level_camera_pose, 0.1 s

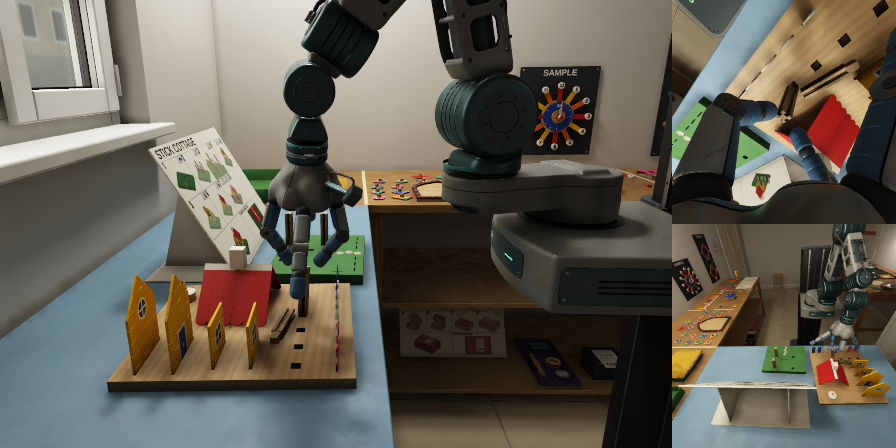R -54 267 714, -6 99 15, -100 -7 1, 28, tips 0 -24 157, 124 0 138, 0 23 157, -124 0 139. Base. Camera 382, 0 29 96, 100 1 0
R486567429494599515400493501028t500500500i500500500m500500500r500500500 B500500500

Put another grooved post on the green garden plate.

R486571429494599515400493501028i500500501
